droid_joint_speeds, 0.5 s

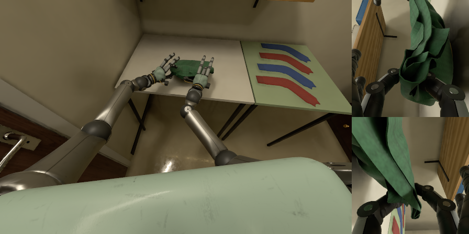R joints 16 1 -27 87 56 -13 -5, 717 -251 875, 88 -48 -1, 2 0 100, 0, tips 0 -11 145, 23 78 145, 0 8 148, -23 78 145. L joints 45 8 -32 51 -39 18 20, 762 -73 872, 49 -87 -2, -2 1 -100, 1, tips 0 12 145, 23 -78 145, 0 -7 148, -23 -78 145. Torso joints 652. Base. Head -6 59. Camera 123 -7 1363, 51 -6 -86, -11 -99 0

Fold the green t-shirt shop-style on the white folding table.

[-0.20, -0.01, -0.05, 0.07, 0.06, 0.10, 0.03, 1.00, 0.000, 0.000, 0.000, 0.000, 0.000, 0.000, 0.000, 0.000, 0.000, 0.000, 0.000, 0.000, -0.26, 0.09, 0.04, 0.26, 0.01, -0.04, -0.02, 1.00, 0.000, 0.000, 0.000, 0.000, 0.000, 0.000, 0.000, 0.000, 0.000, 0.000, 0.000, 0.000, 0.000, 0.000, 0.000, 0.000, 0.00, 0.00]
